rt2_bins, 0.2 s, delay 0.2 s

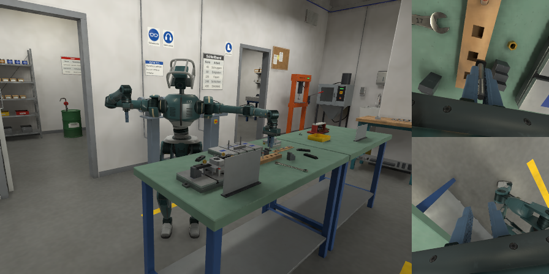R 318 -362 223, 0 0 -100, -97 -24 0, 26. L 441 617 95, 0 1 -100, -79 -61 -1, 9. Base. Camera 1966 80 502, -97 6 -23, 6 100 3

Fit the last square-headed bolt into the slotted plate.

0 128 128 128 128 128 128 194 99 109 124 128 128 128 255 128 128 128
